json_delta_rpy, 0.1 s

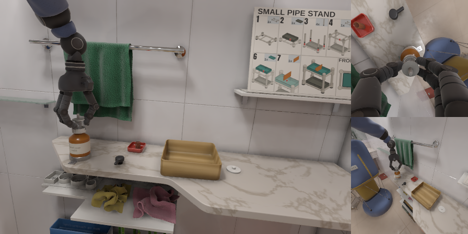R 477 239 140, 0 1 -100, -72 -70 -1, 29, tips 0 -26 176, 15 25 177, -15 26 178. Camera 702 -460 345, 17 95 -25, 98 -16 7

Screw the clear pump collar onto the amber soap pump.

{"arm": {"position": {"x": 0.1, "y": -0.3, "z": -0.1}, "rotation": {"roll": 0.2, "pitch": 0.0, "yaw": -10.8}, "grip": 0.09}}
